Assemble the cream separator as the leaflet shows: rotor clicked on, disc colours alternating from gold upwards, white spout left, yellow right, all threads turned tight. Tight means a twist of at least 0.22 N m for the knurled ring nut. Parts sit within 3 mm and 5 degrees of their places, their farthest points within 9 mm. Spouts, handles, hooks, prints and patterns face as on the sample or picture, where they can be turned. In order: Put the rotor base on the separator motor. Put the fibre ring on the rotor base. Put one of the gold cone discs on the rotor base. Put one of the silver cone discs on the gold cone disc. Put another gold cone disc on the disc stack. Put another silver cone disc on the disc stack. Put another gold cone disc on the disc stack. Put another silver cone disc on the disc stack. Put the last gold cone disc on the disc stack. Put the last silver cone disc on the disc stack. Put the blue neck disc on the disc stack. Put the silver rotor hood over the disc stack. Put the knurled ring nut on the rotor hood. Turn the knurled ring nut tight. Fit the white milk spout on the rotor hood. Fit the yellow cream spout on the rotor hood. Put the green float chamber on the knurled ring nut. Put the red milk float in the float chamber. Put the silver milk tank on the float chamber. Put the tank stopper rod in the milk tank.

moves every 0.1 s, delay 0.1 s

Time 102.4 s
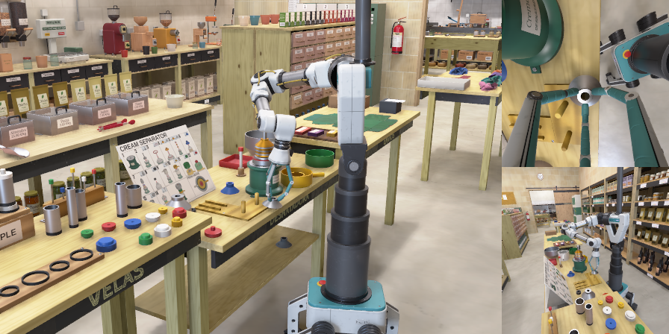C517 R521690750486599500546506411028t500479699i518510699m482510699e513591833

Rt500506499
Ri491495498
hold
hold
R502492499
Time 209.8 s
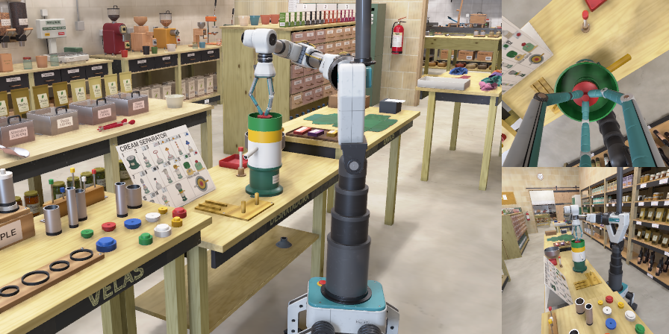C517 R512616796500600500600500492011t500489699i510506699m489507699e558565868

R501509499
Rt500505499i490494496
hold
hold
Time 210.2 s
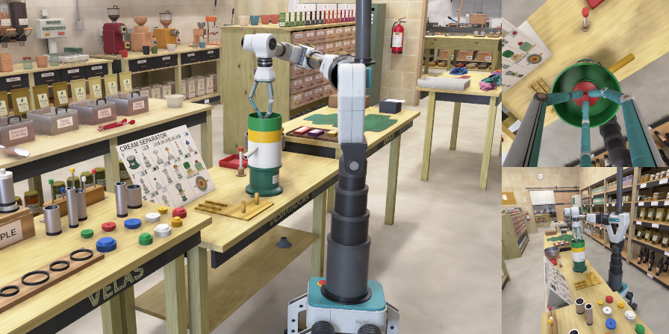C517 R512619796500600500600500492011t500488699i511506699m489507699e558566868

Rt500505498i493497497m507496497
R501498499t500502499i498499499m503499499
Rt500499500i501500500m499500500
R501496499i501501500m499501500
R501490498t500498500i501501500m498501500
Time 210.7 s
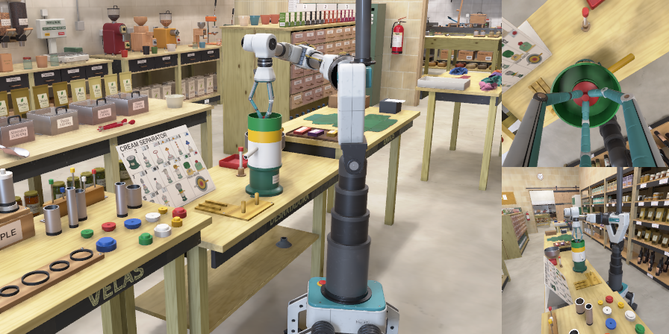C517 R512619796500600500600500492013t500487699i512506699m489507699e558566868

R501482498t500498500i502501500m498501500
R501472500t500494500i505503500m495502500
R501467504t500489500i510506500m490505500
R502471516t500487500i511507500m489506500
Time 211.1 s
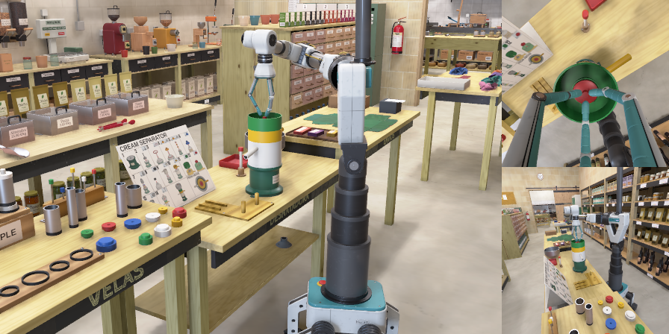C517 R512614796500600500600500492020t500484699i514508699m486509699e557564868

R502482530
R503494547
R503503558
R504511563
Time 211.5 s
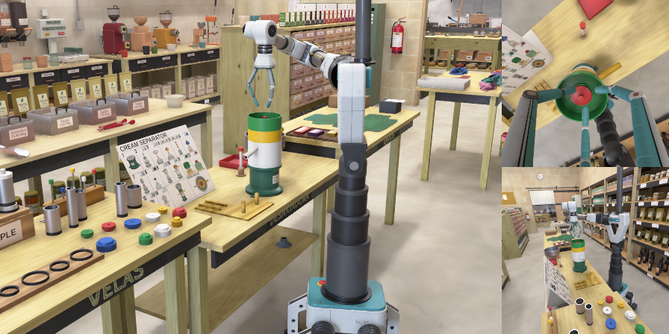C517 R512607805500600499600500492045t500471699i525514699m475515699e565563870

R503517563
R503520561
R503522561
R503523560
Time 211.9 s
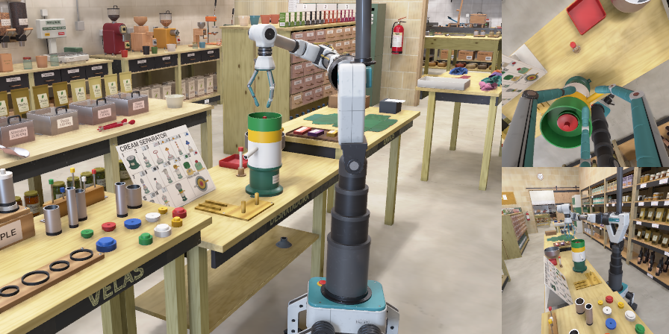C517 R513613830500600499600500492045t500471699i525515699m475515699e587568874

R503525560
R503525560
R503526560
R503526560e521504499
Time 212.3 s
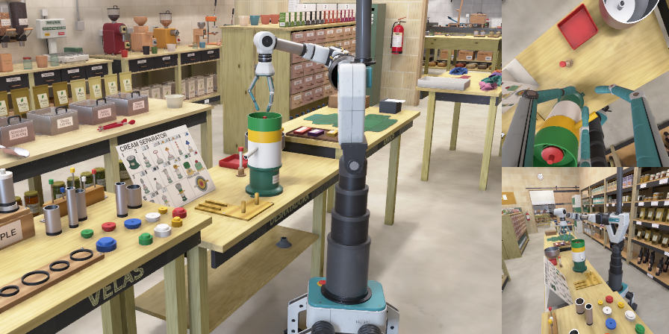C517 R513621848500600499600500493045t500471699i525515699m475515699e596569874

R503526559e516504499
R503526559e511504500
R503526559e507501499
R503527559e503501500
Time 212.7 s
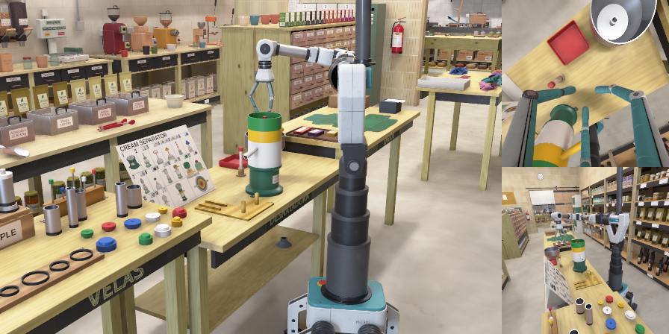C517 R514631870500600499600500492045t500471699i525515699m475515699e602570873

R503527559e498501501
R503527559e493502501
R503526559
R503526559
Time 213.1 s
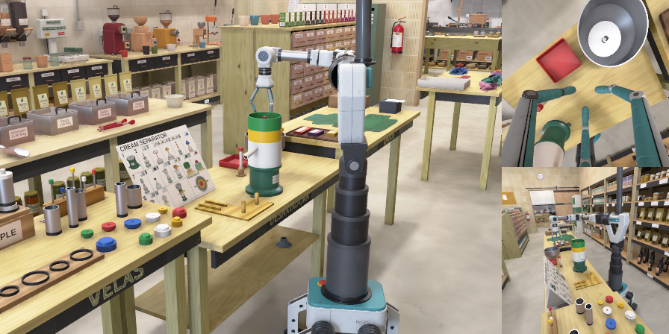C517 R514642893500600499600499492045t500471699i525515699m475515699e601570873

R502526559
R503527559
R503526558
R503524554
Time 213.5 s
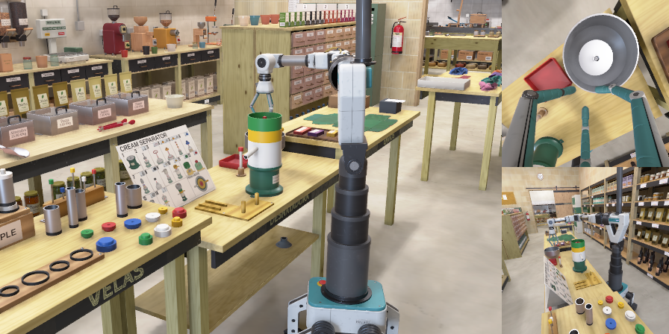C517 R515651912500600499600500492045t500471699i525515699m475515699e596571874

R503522548
R502520532
R502517517
R501510505
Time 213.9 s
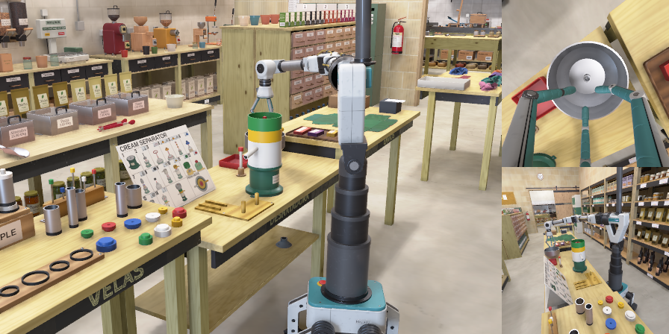C517 R515659930500600499600500492045t500471699i525515699m475515699e585574874

hold
hold
hold
hold
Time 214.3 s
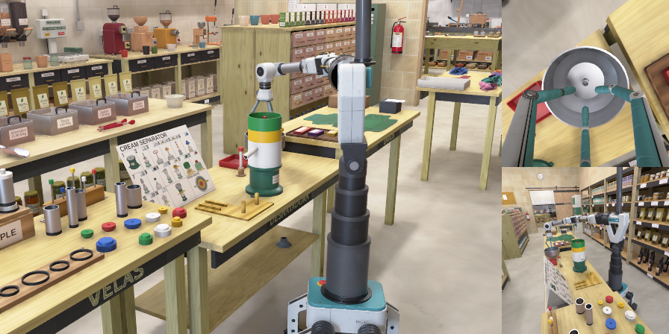C517 R515662931500600500600500492045t500471699i525515699m475515699e584575874

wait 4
R501498497
hold
hold
hold
R501507498t500502500i498499500m501499500
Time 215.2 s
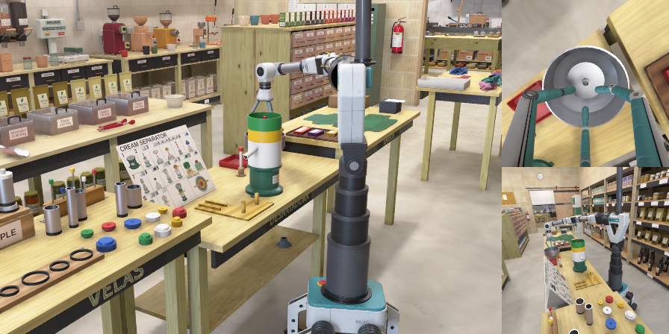C517 R515662931500600500600500492045t500471699i525515699m475515699e584575874

R502517498t500504500i497498500m503498500
R502531498t500504500i497498500
R502541498t500504500i497498500m503498500
R502548498t500501500i499500500m501500500e480514497
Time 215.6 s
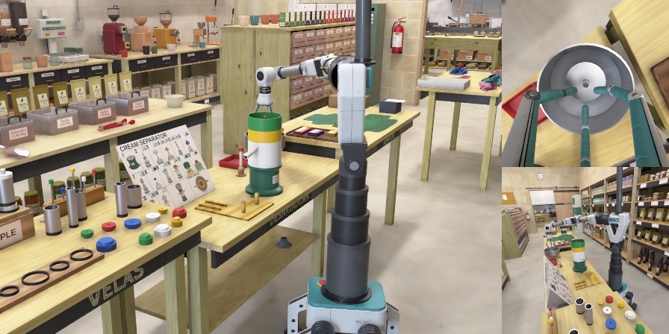C517 R515672931500600500600500492037t500476699i522513699m478513699e582577873

R501549498t500505499i493496499m506496499e478518496
R501541498t500501500i499500500m501500500
R501533498t500503499i496498499m504498499
R502521498t500498501i502501501m499501501
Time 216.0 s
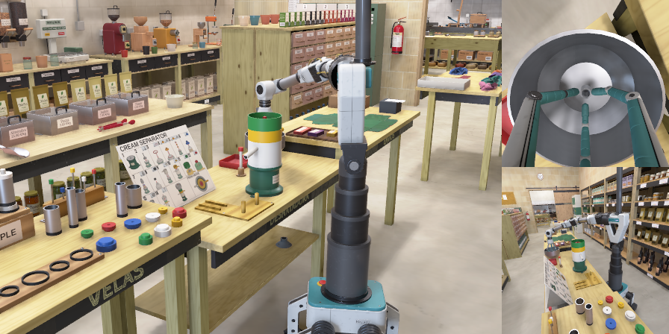C517 R515686931500600500600500492030t500478699i518511699m481511699e578581873

R501512498
hold
hold
hold
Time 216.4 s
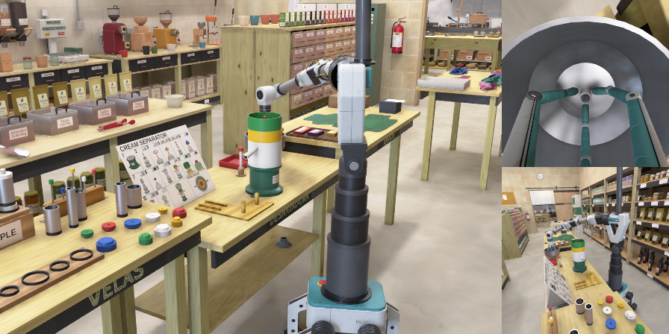C517 R515691931500600500600500492033t500477700i520511699m480512699e576583872

Rt500503500i498499500m502499500
Rt500505500i496498500m504497500
Rt500505500
Rt500505500i496497500m504498500
Rt500502499i498499499m502499499
Rt500506498i492495497m507496498
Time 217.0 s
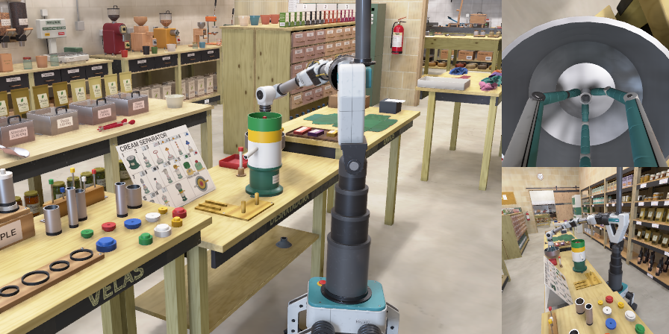C517 R515691931500600500600500492021t500483699i516509699m486508699e576583872

Rt500509496i487493495m511493495
Rt500511496i486492494m513493495
Ri486492495
hold
Rt500509497
hold
R501496498
R501489497
R501480493
R501467481t500510497i486491495m513492495
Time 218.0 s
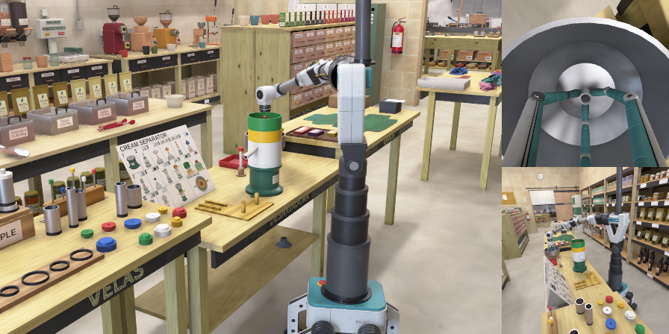C517 R515690931500600500600500492020t500484698i515509699m486508699e576583872

R501457468t500512496i484490493m515491494
R500451456t500513496i481489493m517490493
R500448451t500514495i480489492m518489492
R500449448
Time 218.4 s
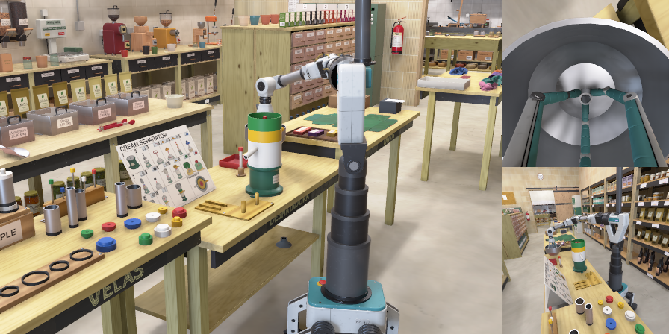C517 R515677920500600500600500492020t500484698i515509699m486508698e587576874

R500449448i481489492
R499449448
R499449449
R499449449
